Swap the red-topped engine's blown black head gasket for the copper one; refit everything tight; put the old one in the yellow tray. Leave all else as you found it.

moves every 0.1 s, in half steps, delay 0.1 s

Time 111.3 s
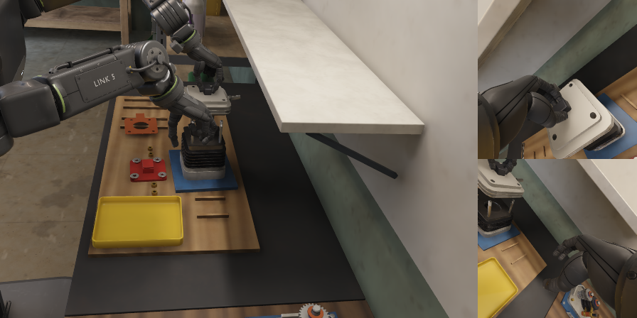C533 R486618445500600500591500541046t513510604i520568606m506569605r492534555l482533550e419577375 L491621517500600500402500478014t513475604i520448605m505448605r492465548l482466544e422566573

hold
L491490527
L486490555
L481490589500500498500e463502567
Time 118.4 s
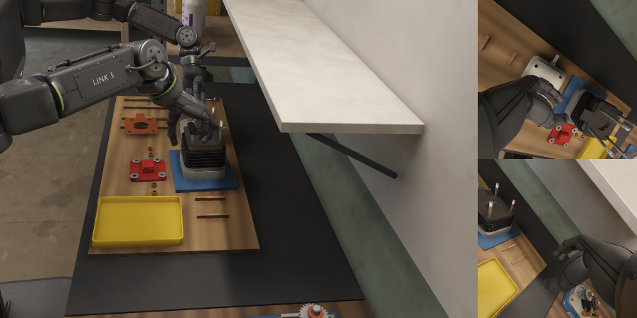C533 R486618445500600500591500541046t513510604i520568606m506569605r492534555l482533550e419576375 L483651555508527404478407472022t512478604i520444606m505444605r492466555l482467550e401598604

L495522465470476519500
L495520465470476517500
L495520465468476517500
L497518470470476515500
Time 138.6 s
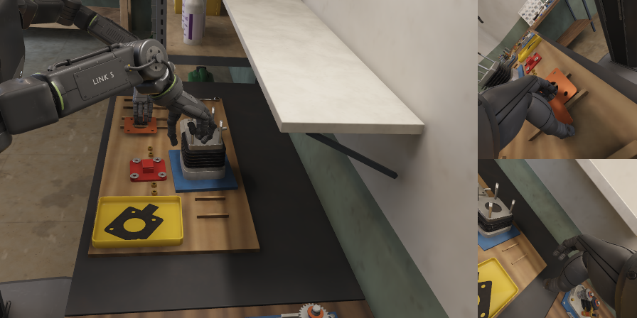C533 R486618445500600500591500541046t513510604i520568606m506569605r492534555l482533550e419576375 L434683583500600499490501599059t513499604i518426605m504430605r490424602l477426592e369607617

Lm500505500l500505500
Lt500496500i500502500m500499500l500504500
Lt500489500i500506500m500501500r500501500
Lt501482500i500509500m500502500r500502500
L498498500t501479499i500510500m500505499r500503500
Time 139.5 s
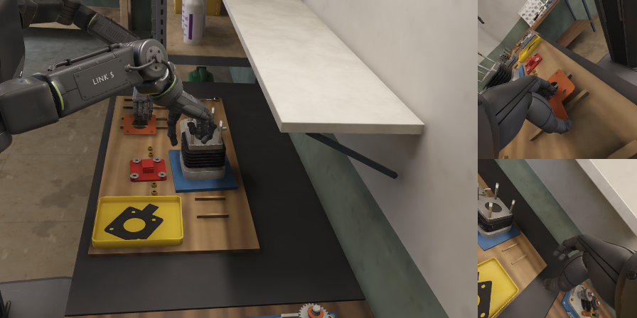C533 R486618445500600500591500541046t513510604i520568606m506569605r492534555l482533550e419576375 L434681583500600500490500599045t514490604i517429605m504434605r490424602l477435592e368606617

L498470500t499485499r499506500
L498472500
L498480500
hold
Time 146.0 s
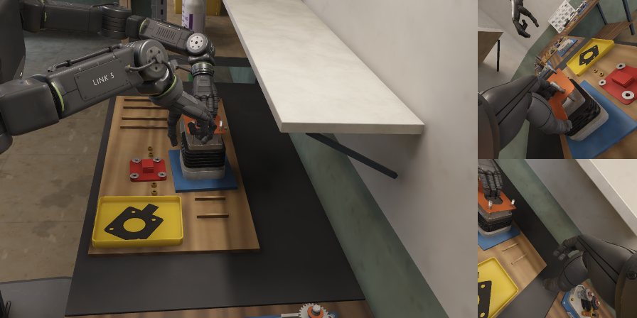C533 R486618445500600500591500541046t513510604i520568606m506569605r492534555l482533550e419577375 L487651530506598484484517597045t513491604i518430605m504436605r490426602l476436592e415607589

L498512502
L496512502t500484499r497505500l501502500
L496512502
L496498502
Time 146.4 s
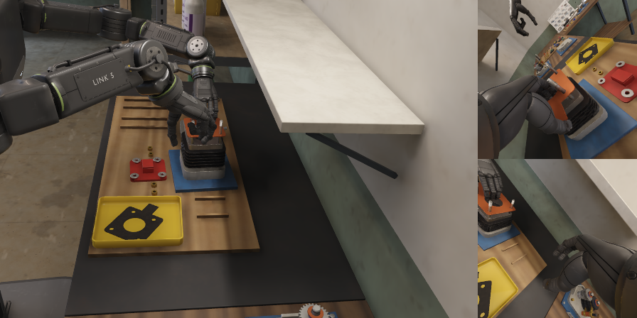C533 R486618445500600500591500541046t513510604i520568606m506569605r492534555l482533550e419577375 L487653529506598484484517597045t513491604i517430605m504436605r489426602l476436592e415608589

hold
hold
hold
hold
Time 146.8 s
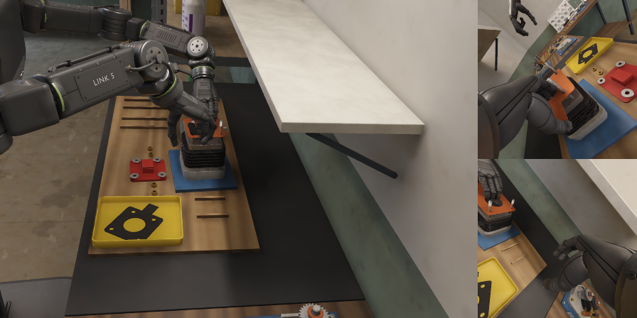C533 R486618445500600500591500541046t513510604i520568606m506569605r492534555l482533550e419577375 L487652529506599484484517597045t513491604i517430605m504436605r489426602l476436592e415608589

hold
Lt500485499i501511499r499504500
Lt500493500i501505500m500501500r499502500l501500500
Lt500501500i500499500m500499500r500499500l500499500
Lt500501500
Lt500501500i500499500m500498500r500498500l500498500
Lt500501500i500498500m500498500r499498500l501497500
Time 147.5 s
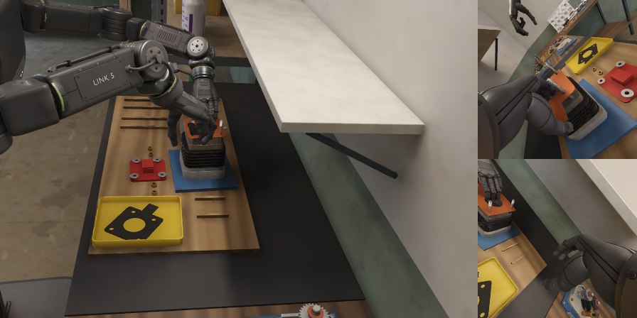C533 R486618445500600500591500541046t513510604i520568606m506569605r492534555l482533550e419577375 L487652529506599484484517597050t513494604i517428605m504435605r490424602l475435592e415608589

Lt500503500i500497500m500496500r499496500
Lt500509500i501491500m500485499r500492500l499486498
Lt500512500i501489500m500481499r500489499l499482495
Lt500508500i500493500r500491500l502484494
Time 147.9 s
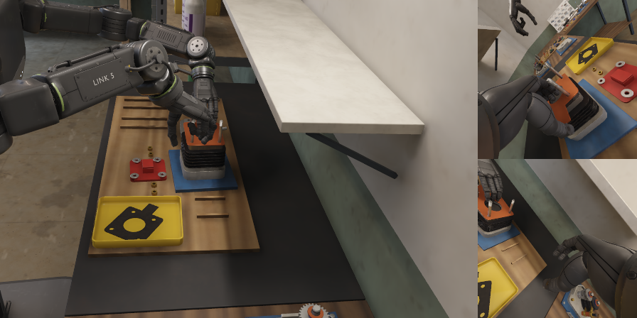C533 R486618445500600500591500541046t513510604i520568606m506569605r492534555l482533550e419577375 L487652529506599484484517597070t513503604i518419605m504421605r489416602l474421590e415608589

Lt500502500i500498500m500495500r500497500
Lt500498500i500501500m500501500r500503500l502499500
Lr500505500l500503502
L498484500m500502500r500504500
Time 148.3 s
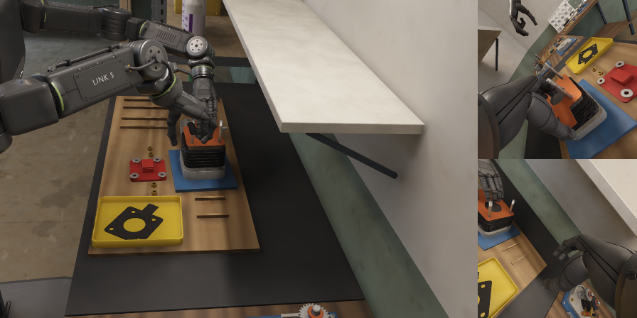C533 R486618445500600500591500541046t513510604i520568606m506569605r492534555l482533550e419577375 L487652529506598484484517597074t512504604i518417605m504416605r489416602l477415588e415608589

L498462502l500503502
L496444502
L496436502502498500500
L493440505504490502500
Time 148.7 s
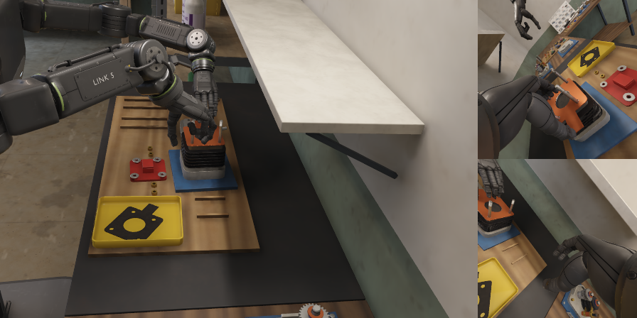C533 R486618445500600500591500541046t513510604i520568606m506569605r492534555l482533550e419577375 L487643530506599484483516597074t513504604i518417605m504417605r489417602l477417589e415604590

L489450513508478505500
L482460522513464507500l500499500e479454532
L475464528517452510500e474444536
L475470530517452510500
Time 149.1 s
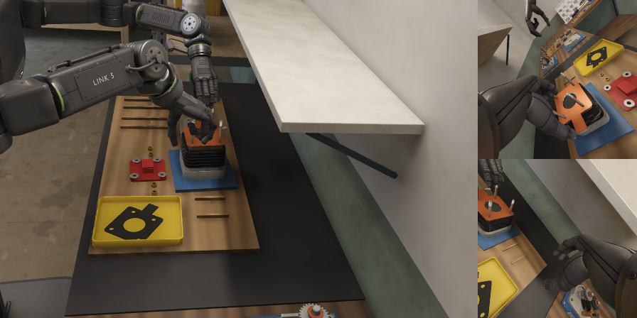C533 R486618445500600500591500541046t513510604i520568606m506569605r492534555l482533550e419577375 L484635534504600494460507592074t513504604i518417605m504417605r489417602l477418589e412596595

L477476524513458509500
L486484517509472507500
hold
hold
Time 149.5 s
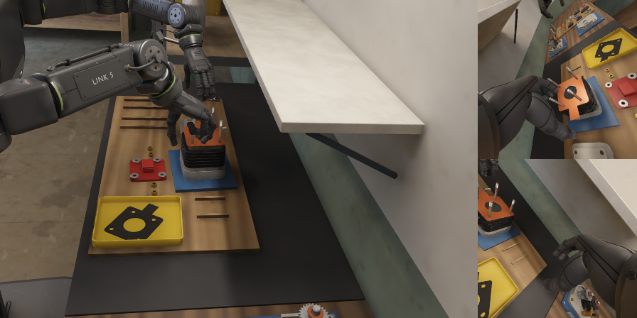C533 R486618445500600500591500541046t513510604i520568606m506569605r492534555l482533550e419576375 L482633537500600500446500584074t513504604i518417605m504417605r489417602l477418589e409590598

hold
hold
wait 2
Lt500502500i501498500m500499500r500510500l500502501
Lt500504500i501495500m501496501r500530492l502521503
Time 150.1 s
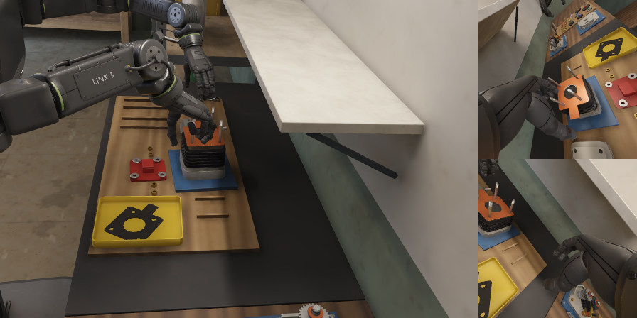C533 R486618445500600500591500541046t513510604i520568606m506569605r492534555l482533550e419576375 L482633537500600500446500584075t512504604i518417605m504417605r489419602l477418589e409590598

Lt500506499i502494499m501494500r502547469l505544491
Lm502494500r503537456l506546468
Lm501497500r502517464l503526462
Ll500505472
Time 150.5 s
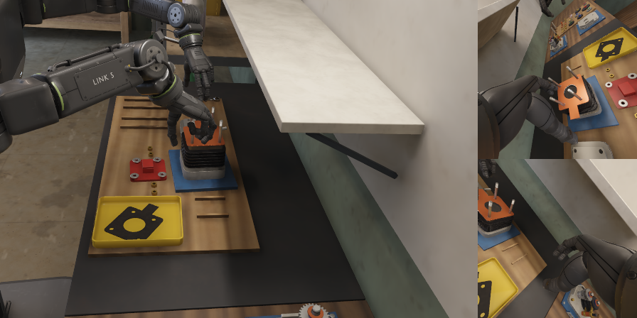C533 R486618445500600500591500541046t513510604i520568606m506569605r492534555l482533550e419576375 L482633537500600500446500584081t512510603i520411604m505411605r492467561l483469563e409590598

Ll500499490
Lr500500498l501500497
Lt500497501i500501500m500501500l501500497
L499500510500490500500t500488502i500506501m500507500
L500504520500476500500t500483501i500512501m500512500
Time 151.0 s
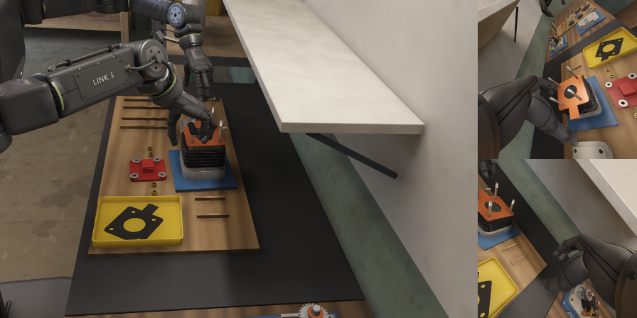C533 R486618445500600500591500541046t513510604i520568606m506569605r492534555l482533550e419576375 L482633537500600500445500583081t512507604i520413605m505413605r492466555l482468550e409590599

L503510534500458500500i500514501m500511500
L506516545500446500500t500490500i500512500m500511500
L507520549500436500500t500494500i500511500m500512500e478488518
L507522549500434500500t500494500i500499500m500501500e482488514
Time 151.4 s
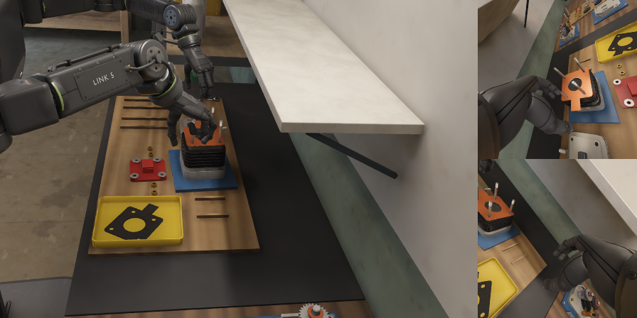C533 R486618445500600500591500541046t513510604i520568606m506569605r492534555l482533550e419576375 L483636544500600500422500562050t512491605i520430605m505428606r492466555l482468550e405589602

L505526547500432500500t501489499i500501500m500501499r500500499e487494511
L505532549500432500500t500498500i500504500m500504500r500500501e491502507
L505552553500434498500i500504500m500505500r500500501e493512505
L506572559500434498500i500504500m500505500
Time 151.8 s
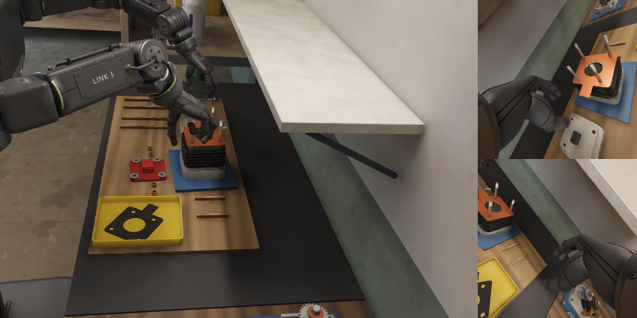C533 R486618445500600500591500541046t513510604i520568606m506569605r492534555l482533550e419576375 L484642553500600500403500525041t513486604i520433606m505432605r492467556l482468550e402589604

L504588559500436500500m500502500
L503596553500440500500
L500588540500450500500
L497568528502462498500
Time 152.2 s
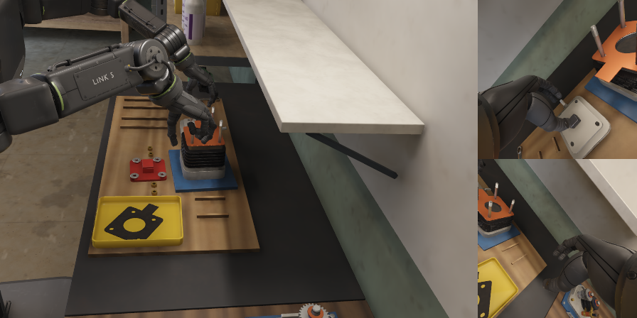C533 R486618445500600500591500541046t513510604i520568606m506569605r492534555l482533550e419576375 L485657562500600500400500491040t513487605i520434606m505434605r492467556l482468550e402596604

L496542516502476498500
L497518508
L498504502500496500500
hold
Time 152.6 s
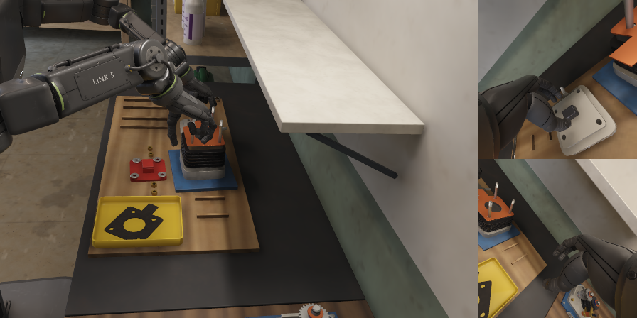C533 R486618445500600500591500541046t513510604i520568606m506569605r492534555l482533550e419576375 L485664565500600500403500477040t513487605i520434606m505434605r492467556l482468550e403600603

hold
hold
L498516502500504500500t500496500i500504500m500504500
L496534502500506500500i500503500m500502500r500500499
L496546502500508500500t501486497i499508498m500507498r500500498l500499499e505516494
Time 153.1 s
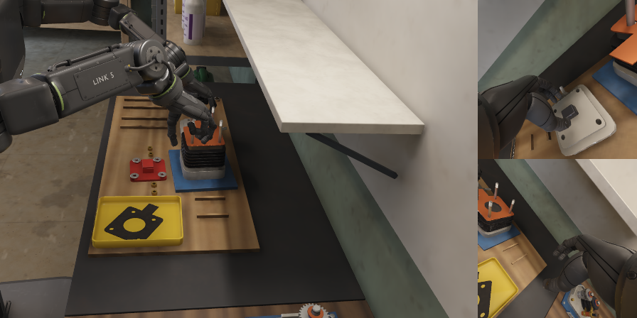C533 R486618445500600500591500541046t513510604i520568606m506569605r492534555l482533550e419576375 L485668565500600500402500479034t513484605i520437606m505436605r492467555l482468550e403601603

L496542504500506500500t500498500i500502500m500501500r500499500l500499500
L496528502500504500500t501490498i500506499m500506499r500500499l500500499
Lt499505501i501498501m500499501r500500501l500500501
hold
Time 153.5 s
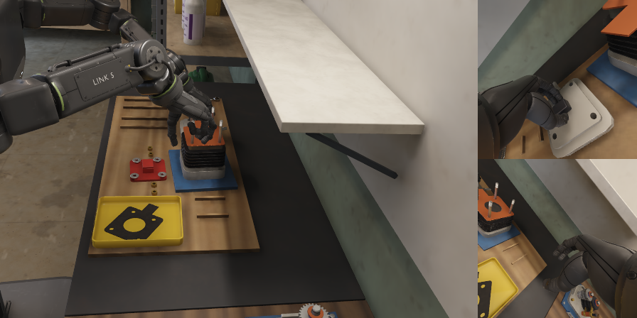C533 R486618445500600500591500541046t513510604i520568606m506569605r492534555l482533550e419577375 L485673565500600500402500481023t513477603i520442605m505441605r492466555l482467549e403603602

Lt499504501i500501501m500501501
Li500505500m500505500
Li500506500
Li500507500m500505500
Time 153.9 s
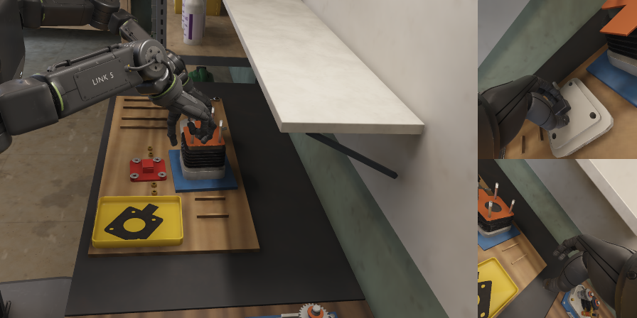C533 R486618445500600500591500541046t513510604i520568606m506569605r492534555l482533550e419577375 L485673565500600500402500481025t512481604i520444606m505443605r492466556l482467550e403603602

Li500506500m500505500
Li500507500m500505500
Li500502499m500505500
Lt501489498i499507498m500505498r500500499l500500499
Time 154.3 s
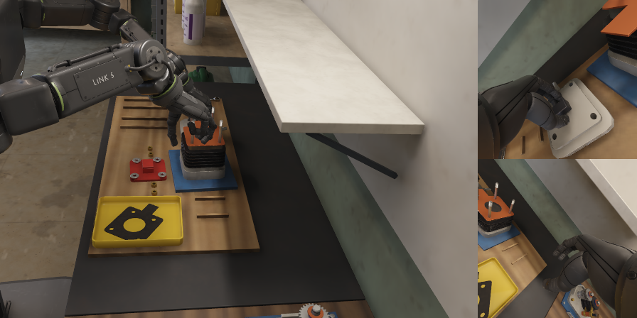C533 R486618445500600500591500541046t513510604i520568606m506569605r492534555l482533550e419577375 L485672565500600500402500481021t512481604i521448606m505448606r492466556l482467550e403603602

Lt502477493i498512495m499509495r500500497l500500498
Lt503470488i497517493m499513492
L496498500t503473489m499513493l501500498
L496490500t503473489i496518493m500515493r500500498l501499498
L496480500r500500498
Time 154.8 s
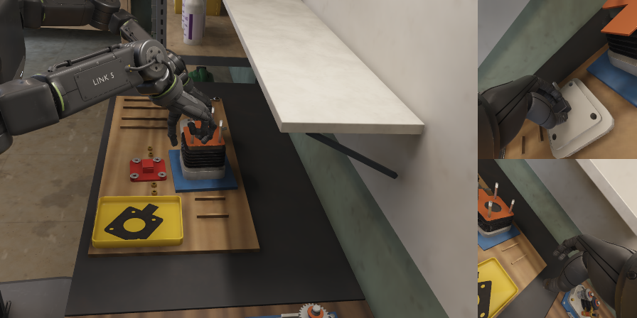C533 R486618445500600500591500541046t513510604i520568606m506569605r492534555l482533550e419577375 L485673565500600500402500481014t513476604i521449605m504449605r492466553l482467548e403603602

L496470502r500500498l500500498
L498466500m498513494r500500498l500500498
L498472500
L498474498t504471488r500500498l500500498
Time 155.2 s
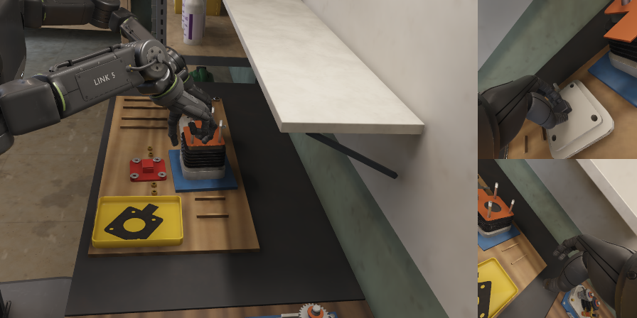C533 R486618446500600500591500541046t513510604i520568606m506569605r492534555l482533550e419577375 L485670565500600500402500481014t512477604i518450606m506450605r492466550l482466545e403601603

hold
hold
Lr500499499l500499499
hold
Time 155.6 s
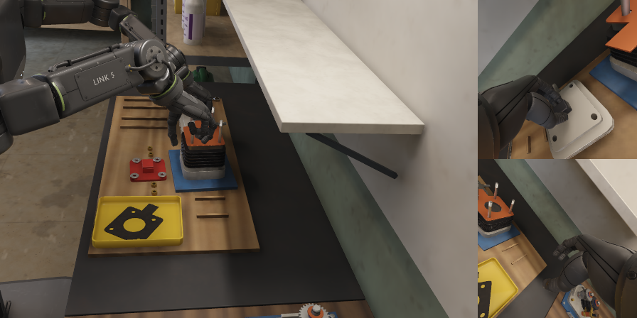C533 R486618445500600500591500541046t513510604i520568606m506569605r492534555l482533550e419577375 L485668565500600500402500481014t513477604i518450606m505450605r492466548l482466544e403601603

hold
hold
Lt503471488r499499499
L496492498
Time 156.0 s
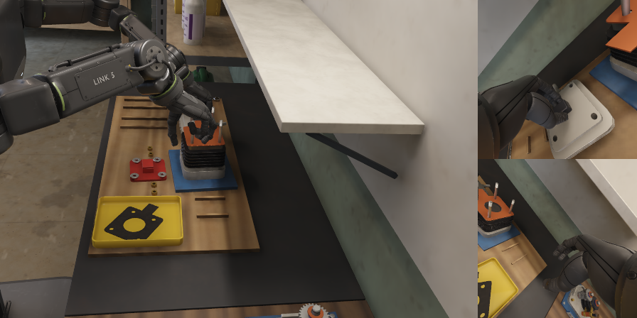C533 R486618445500600500591500541046t513510604i520568606m506569605r492534555l482533550e419577375 L485668565500600500402500481014t513477604i518450606m505450605r492466548l482465543e403601603

hold
hold
hold
L496468496
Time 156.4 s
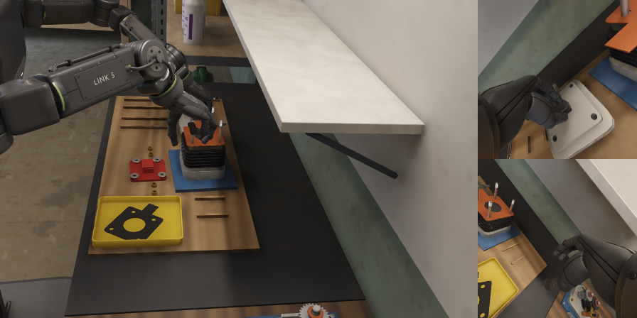C533 R486618445500600500591500541046t513510604i520568606m506569605r492534555l482533550e419577375 L485668565500600500402500481014t512477604i518450606m505450605r491465547l482465543e403601603

L497440492
L499408488e500460504
L497390486e500450504
Re504498502 L498378484t502471487r500499500e502444500
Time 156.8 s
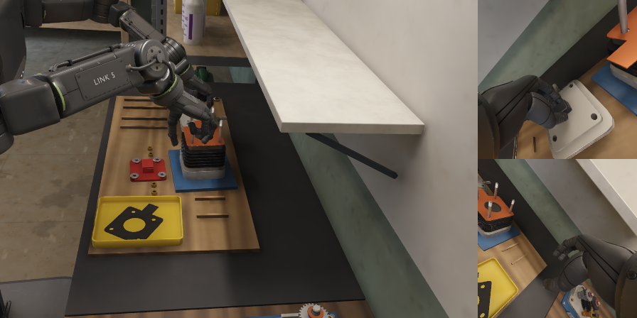C533 R486618446500600500591500541046t513510604i520568606m506569605r492534555l482533550e419576375 L485655563500600500402500481014t512477604i518450606m505450605r491465547l482465543e402595604

L498374484e502446498
L498374480e507446493
L499376470e511448487
L499390450e525452474
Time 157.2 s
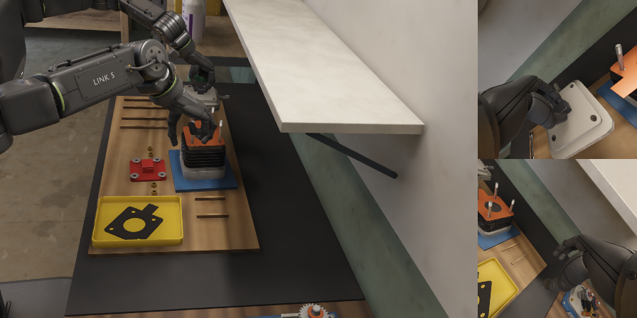C533 R486618445500600500591500541046t513510604i520568606m506569605r492534555l482533550e419577375 L485637560500600500402500481014t511476604i518450606m505449605r491464547l482465543e403585603

L501408426500498500500e538444458
L502438404500496500500e546432442
L503460396500496500500e549424429
L501480408500496500500e541434432
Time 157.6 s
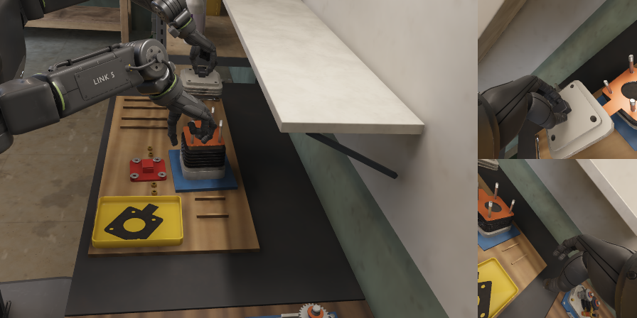C533 R486618446500600500591500541046t513510604i520568606m506569605r492534555l482533550e419577375 L486623547500600500402500480014t511476604i518450606m505449605r491464547l482465543e410574594

L501486432500496498500e532458447
L498492464e519482470
Le509496487
L496494502
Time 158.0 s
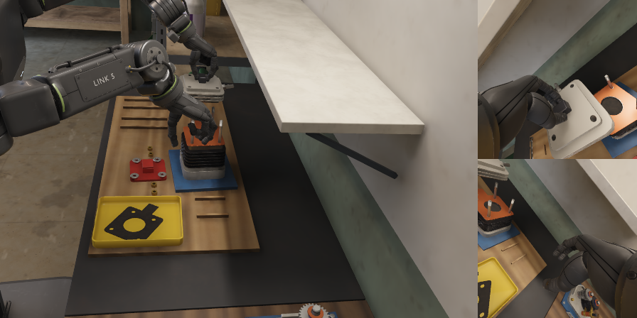C533 R486618445500600500591500541046t513510604i520568606m506569605r492534555l482533550e419576375 L487622535500600501402500478014t511476604i518450606m505449605r491464547l482465543e414569588

hold
hold
hold
L500492476
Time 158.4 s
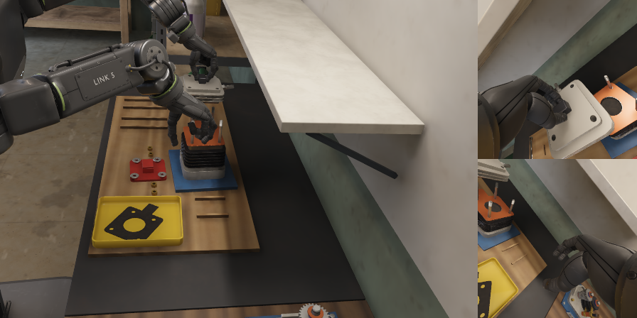C533 R486618445500600500591500541046t513510604i520568606m506569605r492534555l482533550e419577375 L487622535500600500402500478014t511476604i518450606m505449605r491464547l482465543e414569588

L507492454500498498500e525482456
L511494435500496496500e531472437
L511494429501496494500e531476433
L509496435500496496500e530490439
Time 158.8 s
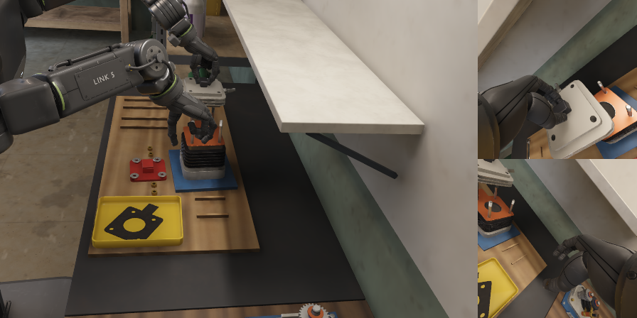C533 R486618445500600500591500541046t513510604i520568606m506569605r492534555l482533550e419577375 L489622527502600501403502477014t511476604i518450606m505449605r491464547l482465543e419566579

L508498444500496496500e527500448
L503504466e520506466
L499510486e512510483
L496508498e505506494
